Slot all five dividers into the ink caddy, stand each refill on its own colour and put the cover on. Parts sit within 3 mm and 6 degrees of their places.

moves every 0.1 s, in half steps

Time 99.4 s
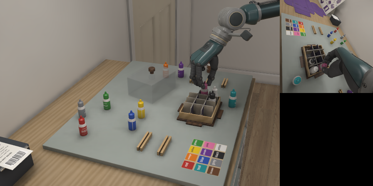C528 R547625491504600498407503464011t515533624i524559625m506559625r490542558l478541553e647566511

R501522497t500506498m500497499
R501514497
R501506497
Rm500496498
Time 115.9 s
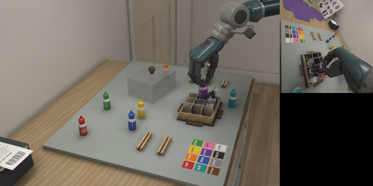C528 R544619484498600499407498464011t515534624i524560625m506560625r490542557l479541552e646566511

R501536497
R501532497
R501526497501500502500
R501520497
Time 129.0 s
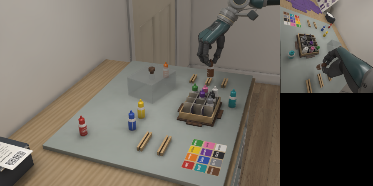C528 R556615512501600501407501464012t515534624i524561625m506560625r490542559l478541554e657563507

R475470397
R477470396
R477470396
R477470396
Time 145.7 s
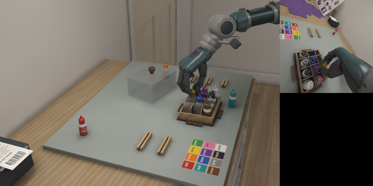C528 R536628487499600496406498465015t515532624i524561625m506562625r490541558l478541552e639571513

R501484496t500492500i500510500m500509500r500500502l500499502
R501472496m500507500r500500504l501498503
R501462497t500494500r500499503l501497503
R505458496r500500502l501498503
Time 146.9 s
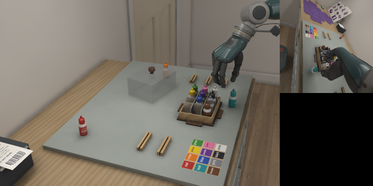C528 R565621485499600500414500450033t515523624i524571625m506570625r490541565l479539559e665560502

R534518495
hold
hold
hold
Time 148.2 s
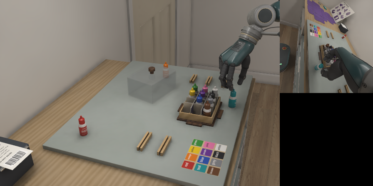C528 R570623485500600500414500449032t515523624i524571625m506570625r490541566l479539560e668558500

R501530496t500509500i500491500m500492500
R501530496t501506499i499497499m500497499l500500499
R501520497t500502500i500498500m500498500l501500500
R501510497t500499500
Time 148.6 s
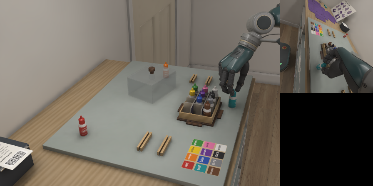C528 R570629484500600500414500448018t515531624i524563625m507564625r490541566l479539559e667558501

Rt500503499i500497499m500497499r500500499l500500499
Rt500502500i500498500m500498500r500500501l500500501
Rt500502500m500499500l500500501
Rt500505499i499498500m500498499r500500499l500500499
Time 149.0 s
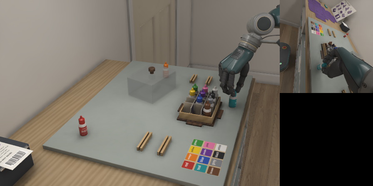C528 R570629484500600500414500448015t515532624i524561625m507562625r490541566l479539560e667558501

R499494498t500507498i499496499m500496499r500500497l501500497
R499474496
R496448495r500500497l501501497
R491424492r500500497
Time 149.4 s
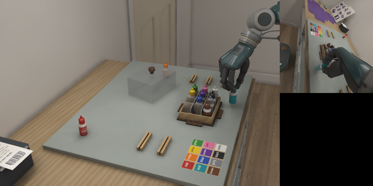C528 R569624484500600500414500449012t515534624i523560625m507561625r490541563l479539557e668558500

R481410487l500500498
R464408480500504500500t501505499r500500497l500500498
R450418474497508499500
R434438467497512499500
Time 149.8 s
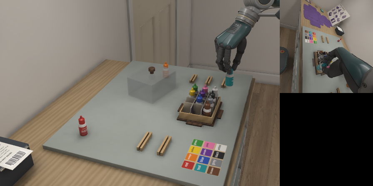C528 R563605481500600500413500451012t515534624i523560625m507561625r490541560l479540554e663560504

R422456460497516499500i500496499m499496498r500501498l500501498
R414480454498516501500
R412504455498516501500
R426538461498512501500
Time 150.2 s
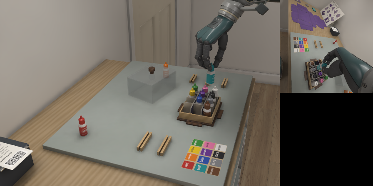C528 R545601473500600498408500461011t515533624i524559625m506560625r490541558l478541552e641566513

R446564471t500506498i499497499m500498499r500501499e445520512
R473572481
R491564490501502502500
R498540494
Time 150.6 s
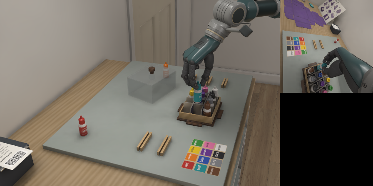C528 R537614469500600498407499464011t515534624i524559625m506560625r490542557l478541552e633570514

hold
R501500497
hold
hold
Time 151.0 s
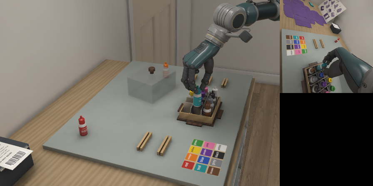C528 R537616469500600498407499464011t515534624i524559625m506560625r490542557l478541552e633571514

hold
R501502497501500502500
R503506497
R503514497501500502500
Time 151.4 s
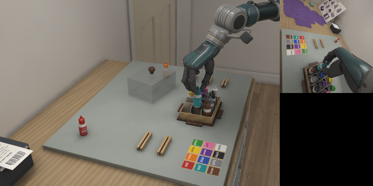C528 R537617468499600498407498464011t515534624i524559625m506560625r490542557l478541552e634571514

R501522497
R501530497
R501534496
R501534497
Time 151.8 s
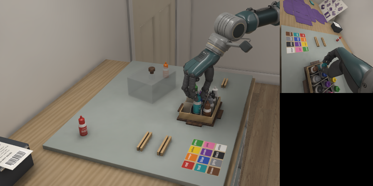C528 R537624468499600498407498464011t515534624i524559625m506560625r490542557l478541552e634572514

R501528497
R501520497
R501512496
hold
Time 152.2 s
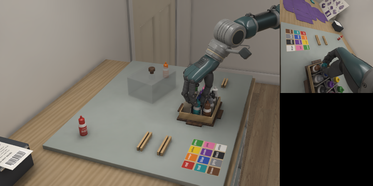C528 R537628468498600498407498464011t515534624i524559625m506560625r490542557l478541552e634573514

R501500497
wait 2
R499500498500502500500t500503500i500498500m500499500
Rt501500500i500499500m500499500
Rt500499500i500501500m500501500
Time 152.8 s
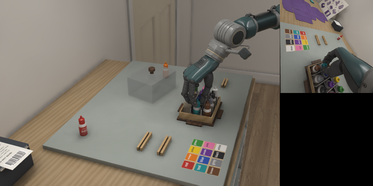C528 R537628469498600498406498465012t515533624i524560626m506560625r490542557l478541552e634573514

Rt500498500i500502500m500502500
R501498497t500498500i500503500m500503500
R501496497t500497500i500503500m500503500
R501484497t500492500i500509500m500508500r500499502l500499502
R501472496r500499504l500499504
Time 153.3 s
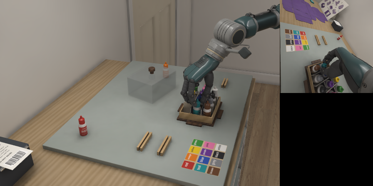C528 R537627469499600498406498465021t515529624i524564625m506565625r490542557l478541552e634573514

R501462496l500499503
R501460502m500502500
R495460525t500499500r500498503l500500502
R489466552r500498503
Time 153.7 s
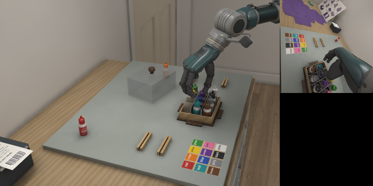C528 R537619471498600498406498465032t515524624i524570625m506570625r490541562l478540556e635571514

R483476577r500499503
R480486593r500500502l501500502
R478490600502500499500
R478494600r500501502
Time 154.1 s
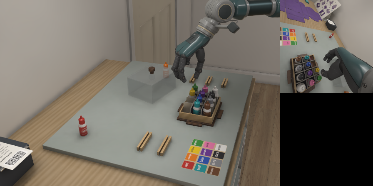C528 R533615490499600498406498465032t515523624i524570625m506570625r490539565l479540558e635570514

R478496600502500499500l500500501
R478498600l500499501e476502504
R478500600502500499500e474500504
R480502599
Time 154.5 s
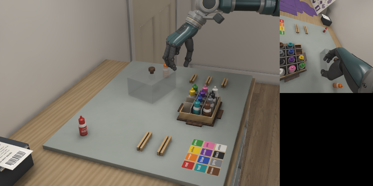C528 R528615512499600498406499465032t515523624i524570625m506570625r490540566l479539560e630571514

R480502599504500499500
R480506599
R479512597
R480520595
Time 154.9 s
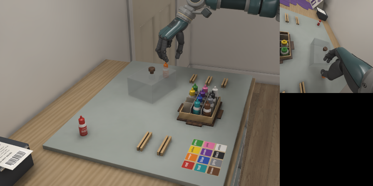C528 R523616533500600499407500465032t515523624i524570625m506570625r490540566l479539560e620573515

R485530576
R489536552
R495524525
R500506506
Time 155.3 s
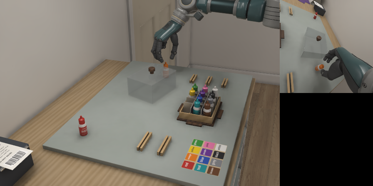C528 R520623546500600499407500464032t515523624i524570625m506570625r490540566l479539560e611576514

hold
hold
hold
hold
R501516497t500505500i500494500m500495500
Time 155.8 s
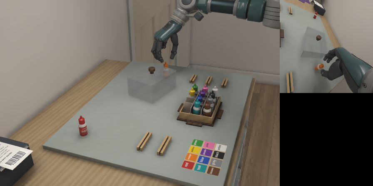C528 R521623546500600500406500465032t515523624i524570625m506570625r490540566l479539560e611576514

R501532496t500511500i500489500m500490500
R501532496t500503500i500498500m500499500r500500499
R501520497t501507499i499497499m500497499r500500497l501501498
R501508497t500502500i500496500m500497500r499500500l501500500
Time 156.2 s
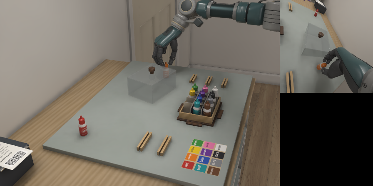C528 R521629546500600500406500465020t515530624i524565625m506565625r490540565l479539559e611578514

Ri500495500m500496500r500500501
Rt500502501m500497501l500500501
Rt500501500m500501500
Rt500503499m500500499r500500498l500501498
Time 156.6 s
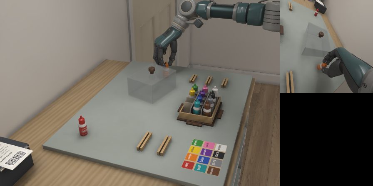C528 R521629546500600500406500465014t515532625i524560626m506561625r490540566l479539559e611578514

R501494496r500500497
R501472496t500505499i499496499m500497500l500500497
R503444491r500500497
R507420475t501504499l500500498e515468506
